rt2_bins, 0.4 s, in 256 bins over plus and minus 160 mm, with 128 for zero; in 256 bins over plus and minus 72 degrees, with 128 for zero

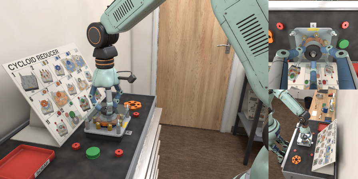R 467 -170 1053, -1 0 -100, 49 87 -1, 45, tips 0 -31 146, 26 16 146, -26 16 145. Base. Camera 222 431 1380, 22 -90 -37, -97 -24 0

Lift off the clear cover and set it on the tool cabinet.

0 128 134 152 128 128 128 201 128 128 128 128 128 128 128 128 128 128 128 128
